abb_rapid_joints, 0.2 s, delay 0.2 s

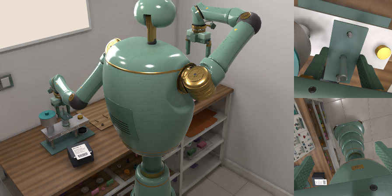R joints 123 8 -97 95 -90 103 -129, 347 26 582, 0 0 -100, 0 -100 0, 110. L joints -41 12 83 87 80 -113 48, -134 623 187, 0 -1 -100, 100 -1 0, 51. Torso joints 569. Base. Camera -766 -837 1113, 58 65 -48, 74 -68 -3
T_ROB_R: MoveAbsJ [123.5,8.3,-97.2,95.1,-90.1,103.4,-128.9], vmax, fine, tool0;
T_ROB_R: g_MoveTo 110.0;
T_ROB_L: MoveAbsJ [-40.9,12.4,83.3,86.9,80.2,-113.3,48.0], vmax, fine, tool0;
T_ROB_L: g_MoveTo 51.3;
Set_torso [568.6];
Set_base [0.0,0.0,0.0];

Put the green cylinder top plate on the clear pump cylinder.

T_ROB_L: MoveAbsJ [-41.0,12.5,83.3,86.7,80.1,-113.2,47.8], vmax, fine, tool0;
T_ROB_L: g_MoveTo 61.3;
